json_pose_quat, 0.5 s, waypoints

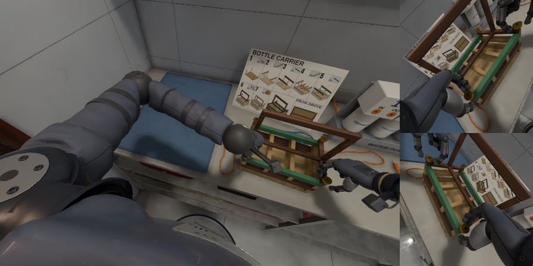R 439 -288 137, 0 -1 -100, 81 59 -1, 31, tips 15 24 124, 23 70 125, 6 70 126, -10 40 66, -22 39 60. L 426 -24 139, 0 -1 -100, -93 36 0, 31, tips 15 -24 125, 24 -70 126, 7 -70 125, -10 -40 65, -21 -39 59. Base. Head 25 55. Camera 116 30 644, 52 24 -82, 42 -91 0
{"right": {"position": [0.439, -0.288, 0.137], "rotation": [0.001, 0.455, 0.890, -0.006], "gripper": 0.031, "thumb": [0.015, 0.024, 0.124], "index": [0.023, 0.070, 0.125], "middle": [0.006, 0.070, 0.126], "ring": [-0.010, 0.040, 0.066], "little": [-0.022, 0.039, 0.060]}, "left": {"position": [0.426, -0.024, 0.139], "rotation": [0.003, 0.564, -0.826, 0.004], "gripper": 0.031, "thumb": [0.015, -0.024, 0.125], "index": [0.024, -0.070, 0.126], "middle": [0.007, -0.070, 0.125], "ring": [-0.010, -0.040, 0.065], "little": [-0.021, -0.039, 0.059]}, "base": [0.000, 0.000, 0.000], "head": [0.429, 0.961]}

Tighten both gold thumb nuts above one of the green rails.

{"right": {"position": [0.440, -0.289, 0.137], "rotation": [0.002, 0.116, 0.993, -0.004], "middle": [0.006, 0.069, 0.125], "little": [-0.021, 0.039, 0.060]}, "left": {"rotation": [0.002, 0.823, -0.568, -0.001], "middle": [0.007, -0.069, 0.125], "ring": [-0.010, -0.040, 0.066]}, "head": [0.431, 0.959]}
